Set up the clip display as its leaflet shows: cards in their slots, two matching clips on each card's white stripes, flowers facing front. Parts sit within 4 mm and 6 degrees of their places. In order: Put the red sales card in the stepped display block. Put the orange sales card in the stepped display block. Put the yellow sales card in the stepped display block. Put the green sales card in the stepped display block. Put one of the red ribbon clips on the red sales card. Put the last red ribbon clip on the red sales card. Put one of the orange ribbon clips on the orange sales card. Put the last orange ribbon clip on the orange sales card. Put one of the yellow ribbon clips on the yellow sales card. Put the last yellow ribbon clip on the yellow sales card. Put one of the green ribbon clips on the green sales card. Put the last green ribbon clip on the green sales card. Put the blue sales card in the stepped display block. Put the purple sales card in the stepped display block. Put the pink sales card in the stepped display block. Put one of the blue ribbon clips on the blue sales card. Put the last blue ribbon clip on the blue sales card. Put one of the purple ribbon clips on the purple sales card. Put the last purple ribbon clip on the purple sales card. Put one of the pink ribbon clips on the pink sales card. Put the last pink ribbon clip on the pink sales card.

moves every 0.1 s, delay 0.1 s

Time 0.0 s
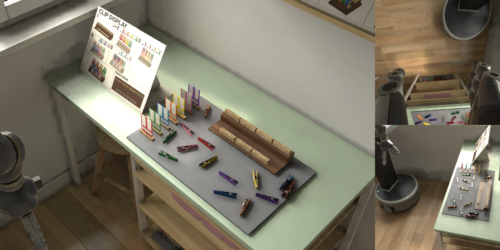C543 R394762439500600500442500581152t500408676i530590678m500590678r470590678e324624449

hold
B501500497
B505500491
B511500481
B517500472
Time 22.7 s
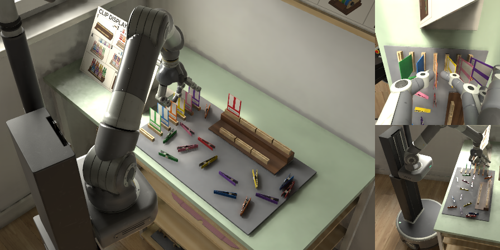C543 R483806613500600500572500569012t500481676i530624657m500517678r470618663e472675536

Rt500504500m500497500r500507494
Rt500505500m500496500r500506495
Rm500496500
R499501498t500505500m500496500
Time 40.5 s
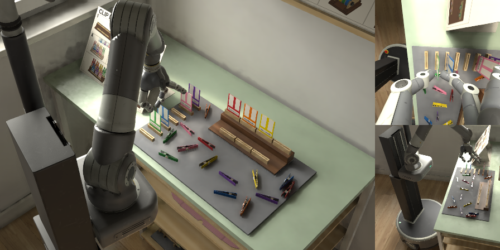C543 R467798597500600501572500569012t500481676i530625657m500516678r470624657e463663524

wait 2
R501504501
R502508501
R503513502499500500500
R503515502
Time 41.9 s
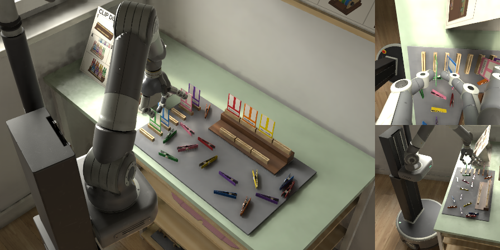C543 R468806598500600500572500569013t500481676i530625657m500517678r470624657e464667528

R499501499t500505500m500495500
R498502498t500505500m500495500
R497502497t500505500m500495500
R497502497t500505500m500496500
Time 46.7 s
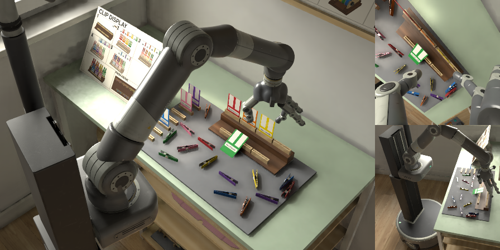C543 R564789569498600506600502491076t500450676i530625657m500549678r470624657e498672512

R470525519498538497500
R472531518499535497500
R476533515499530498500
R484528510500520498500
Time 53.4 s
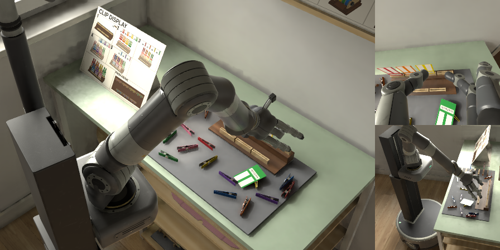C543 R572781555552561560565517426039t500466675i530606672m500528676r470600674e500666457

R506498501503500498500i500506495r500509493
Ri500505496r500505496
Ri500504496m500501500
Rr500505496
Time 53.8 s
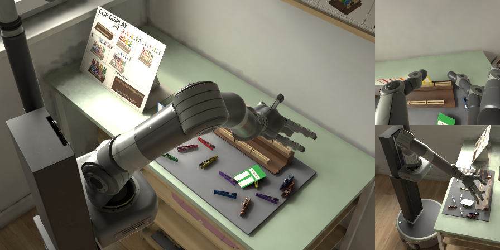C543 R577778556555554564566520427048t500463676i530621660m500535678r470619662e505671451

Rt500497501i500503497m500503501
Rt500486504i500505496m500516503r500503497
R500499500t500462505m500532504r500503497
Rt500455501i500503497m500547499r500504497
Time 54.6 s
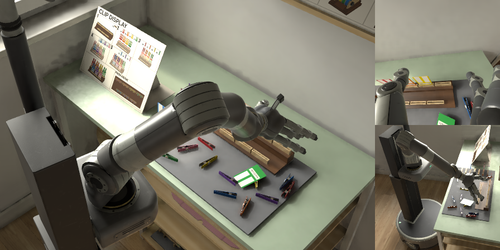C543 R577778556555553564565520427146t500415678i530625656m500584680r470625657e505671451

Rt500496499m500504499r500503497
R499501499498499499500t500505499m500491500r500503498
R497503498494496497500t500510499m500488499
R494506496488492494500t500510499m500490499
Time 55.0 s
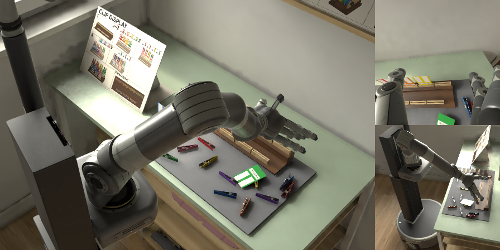C543 R577778556555554564566519427152t500411677i530625656m500588679r470623659e505671451

R491510494482487492500t500509499m500490499
R490512493478483490500t500507500m500488500
R489513492476481489500t500507500m500488500
R488514491475479489500t500507499m500488500
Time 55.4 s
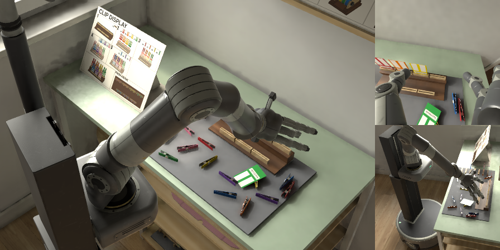C543 R574783553550563559579493440125t500423676i530625656m500572678r470624657e500666459

R487514491475478490500t500507499m500488500
R488514491476477491500t500507499m500488500
R488513491477476492500t500508500m500488500
R488513491478475493500t500509500m500488497
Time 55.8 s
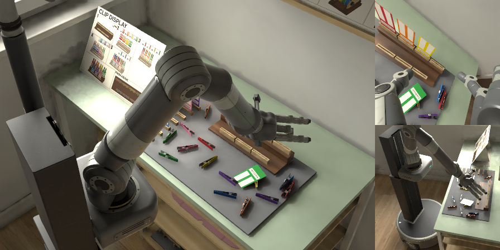C543 R568789549543575550590463478102t500431676i530625656m500557678r470625657e495661469

R488514491478475494500t500510500m500489494
R488515492479474495500t500510500m500494497
R488514492480473495500t500510500m500498497
R489514491481472496500t500509500
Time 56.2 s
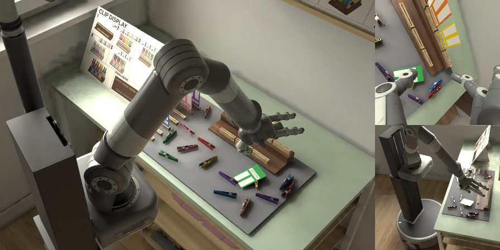C543 R562796545534586538585455528079t500441676i530625656m500543673r470625657e494661473

R488515491481471498500t500511495
R488515491482471499500t500501500i500499501m500496499r500499501
R488514492484471499500t500504501i500494505m500492499r500495505
R488514492485470500500t500502500i500499500m500499500r500501500
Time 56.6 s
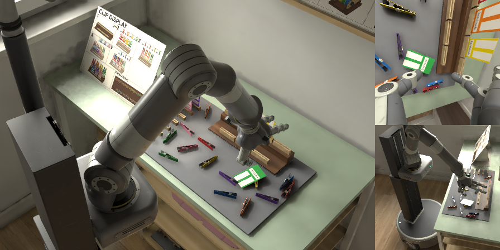C543 R557803541523594526560465572067t500452674i530625656m500542672r470624657e499664472

R488515492485470502500t500506499i500499501m500498500r500499501
R489515492486469503500t500508498i500495504m500495499r500497503e520516495
R488515492487468504500t500508498i500492506m500492498r500492507e520517496
R488515491488469504500i500492506r500491507e518516500
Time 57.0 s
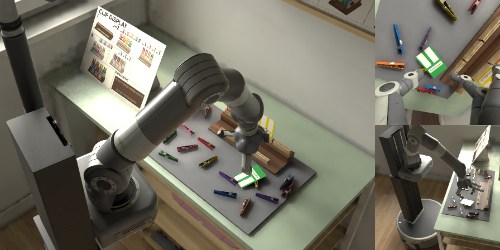C543 R551809537513598513519485597058t500456674i530622659m500537671r470622660e507669471

R489514493489471505500t500497496i500507495m500508501r500505495
R491511494491476505500t500495497i500508494r500508493
R495507496495484504500i500507494m500509502
R496504497497492502500r500504497
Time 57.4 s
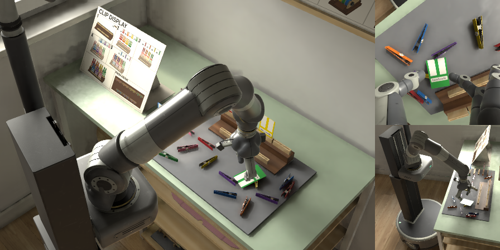C543 R546815533503600500476501597058t500458671i530623659m500539671r470621660e514676471

R498502499499496501500i500504496
Ri500503497
hold
hold
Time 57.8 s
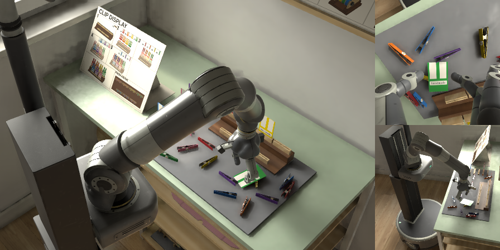C543 R545816533500600498467502594063t500455670i530621660m500542672r470625657e515677471

R500500500i500503497
hold
R500503500i500503497
R500508500499501500500i500503497
R500514500499502500500i500503497
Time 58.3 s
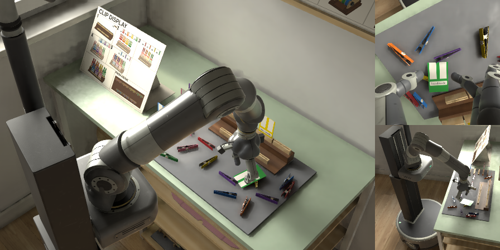C543 R545817533500600498468502595064t500455670i530618662m500542672r470625657e515677471

R500519501500502500500i500507494
R500518501
R500514500500501499500i500508493
R500510499i500503497
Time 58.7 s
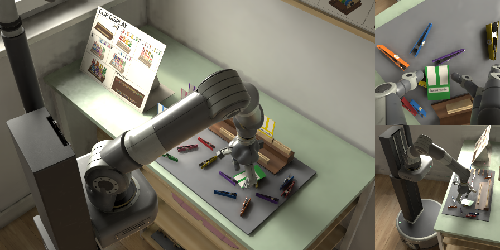C543 R545825533500600497470503595064t500455670i530623658m500542672r470625657e519681474

R499507500
R500504500
hold
Rm500501500
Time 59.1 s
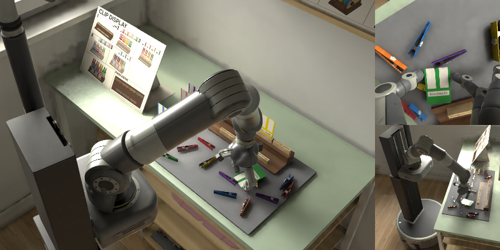C543 R545827533501600497470503595063t500455670i530625657m500542672r470625657e520683476

hold
hold
R500502500t500502497m500499497
R500503500t500503499i500499501m500496500r500499501
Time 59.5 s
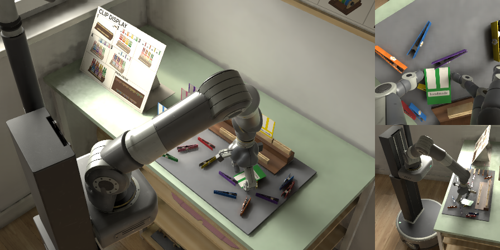C543 R545827533501600497470503595063t500455670i530625657m500542671r470625657e520683476

Rt500506498i500494505m500492499r500496503
Rt500500499i500500501m500499499r500500499
Rr500501499
Rt500498499
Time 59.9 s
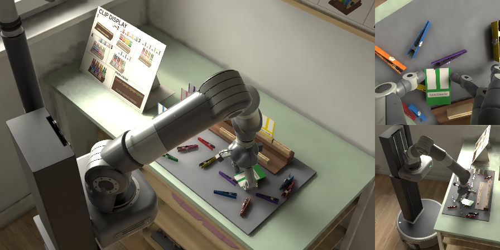C543 R545828533501600498470503595057t500459667i530622659m500539670r470622658e520683476

Rt500499499m500499497
R500501500t500501500m500498500
R500502500t500503500i500497503m500494499r500496503
R500502500t500505498i500493506m500492498r500493506
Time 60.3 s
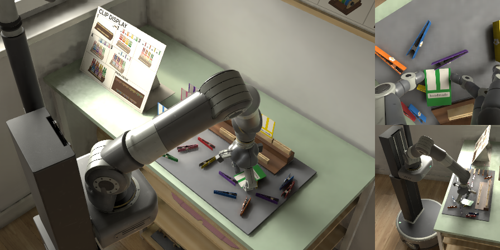C543 R545828533501600497470503595057t500458667i530624657m500539668r470624657e521683476

Rt500504499m500494499r500493506
Ri500492506r500492506
Rt500502500i500493505m500496499r500493505
Ri500493505r500494504
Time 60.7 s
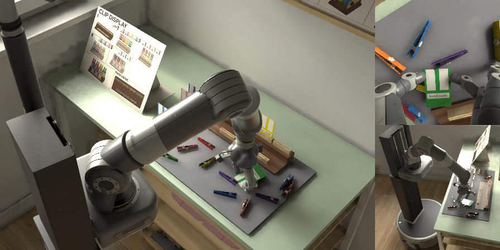C543 R545829533501600497470503595053t500461666i530615664m500537667r470615665e521684476

Ri500494504r500493504
R501503499i500495503r500495503
Rt500501499m500496498
Rt500502498
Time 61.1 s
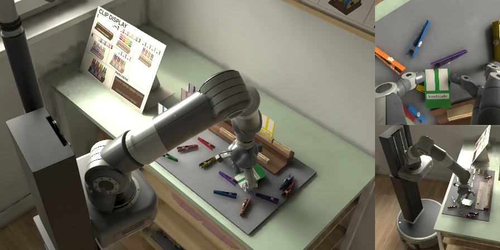C543 R545829533501600498470502595052t500461665i530611668m500536666r470610668e521684476

hold
Rt500502498m500496498
hold
hold
hold
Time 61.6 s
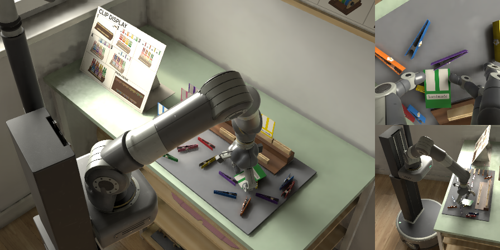C543 R545829533501600498470502595051t500461664i530610668m500536664r470610668e521684476

Rt500503499m500495499r500497502
Rt500504498i500494504m500495498r500494504
Ri500492505m500494498r500493504
Rt500506498m500493497r500492505
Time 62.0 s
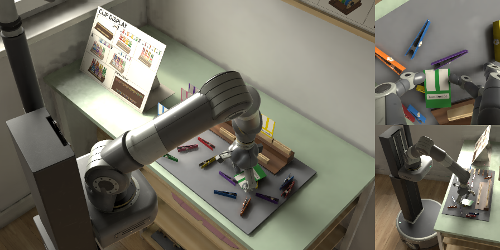C543 R545829533501600498470502595051t500461663i530610668m500535664r470610668e521684476

Ri500492505m500492497r500492505
Ri500492505r500492505
hold
hold
R501498498t500506498i500492505r500492505
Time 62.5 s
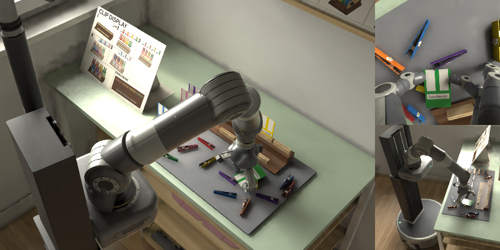C543 R545829533501600499470501595051t500461663i530608670m500535664r470607670e521684475

R502495498
R502493499r500493504
R501492500
R501492501e499498497
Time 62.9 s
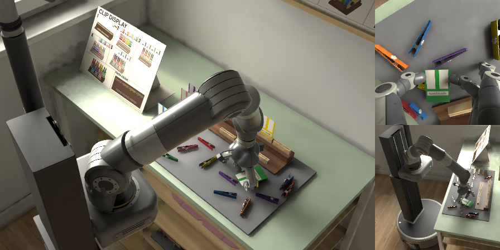C543 R546826533501600498470502595048t500463662i530601674m500534663r470600674e520683475

R501493501e500499496
R501496500t500504498r500498501e499499499
hold
hold
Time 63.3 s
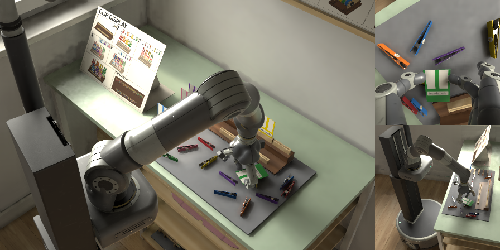C543 R546824533501600497470503595048t500462662i530601674m500534663r470598675e519682474

hold
R500495500
R501491501501502500500t500505498m500493497r500499500
R503487502504508497500
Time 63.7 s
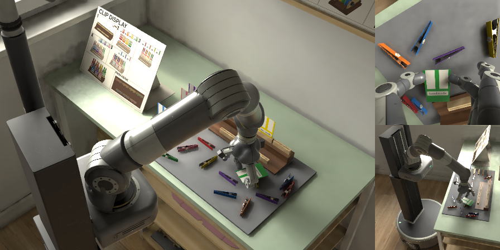C543 R547823533501600497470503596049t500462661i530600674m500534663r470597676e519681474

R506485504506516494500
R509485505509522493500m500493497r500498500
R511486506512525492500
R512486507515527492500
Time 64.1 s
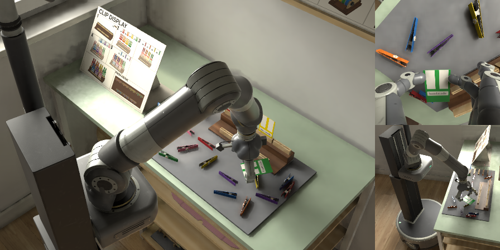C543 R550816535511599507497494600049t500462661i530600674m500534663r470595676e513675473

R511486507516527493500
R511488506515524495500
R511489506515522496500
R508491505513519497500
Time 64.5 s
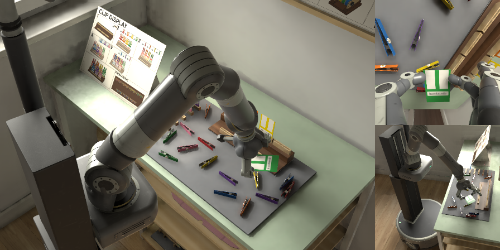C543 R556811538526594522533470590049t500462661i530600674m500534662r470594676e503667476

R505493504510513498500
R504494503508510499500
R505495502507509500500
R505495502507509499500
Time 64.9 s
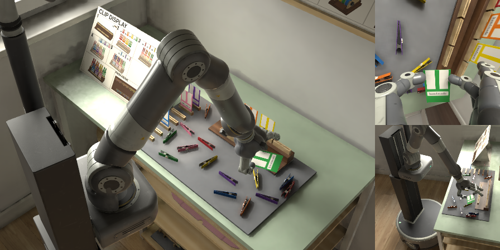C543 R558807540533590530550457575049t500462661i530600674m500534662r470594676e495662485

R505494503509511499500
R508490506515517499500
R512487506520522500500
R514487506522522500500
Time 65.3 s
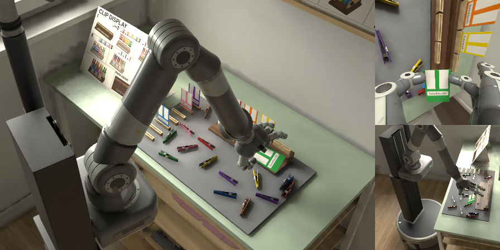C543 R561804542541583538564444553049t500462661i530600674m500534662r470594676e490661494

R513488506523521501500
R512488507524520502500
R512488506525519503500
R512487507526518504500
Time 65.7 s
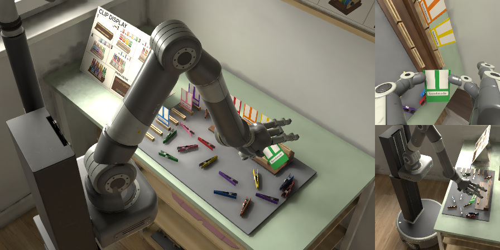C543 R567798546553569550576435508049t500462661i530600674m500534662r470594676e491661494

R512488507527517505500
R512489507528515505500
R512488507528513506500
R512488508529512506500
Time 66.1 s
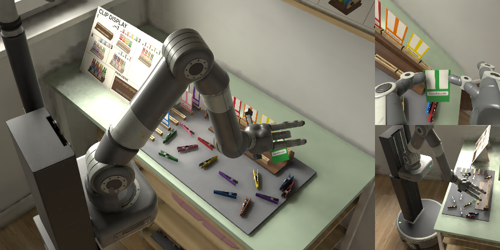C543 R573792549563551559577447464049t500462661i530600674m500534662r470594676e498664490

R512488508530511507500
R513489508530509507500
R513489508530508508500
R513488508530507508500
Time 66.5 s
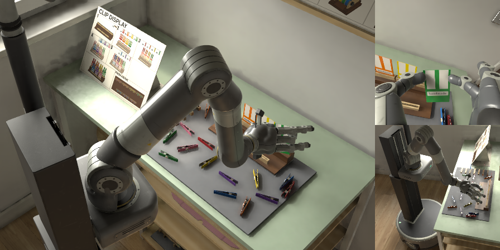C543 R579786553569530566572480434049t500462661i530600674m500534662r470594676e508671483

R512488508530505508500
R512489508531503508500e529531477
R512493507529502508500
R510503506523500506500
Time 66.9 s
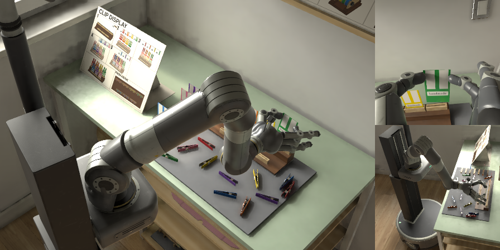C543 R585781556572508569567521429049t500462661i530600674m500534662r470594676e520682473

R507514504516500504500
R503526502508500502500
R500529501503499500500
R499520501
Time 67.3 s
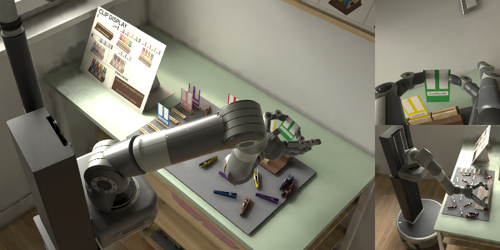C543 R587788557572498570565539434049t500462661i530600674m500534662r470594676e530698467

R499509500
R499503500
hold
hold
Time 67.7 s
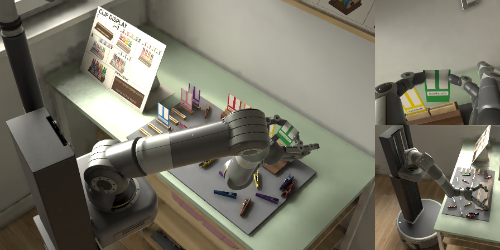C543 R587792557571498570565539435049t500462661i530600674m500534662r470594676e534705466

hold
R500501500
R500503500
R499505500
R499507499e502505503
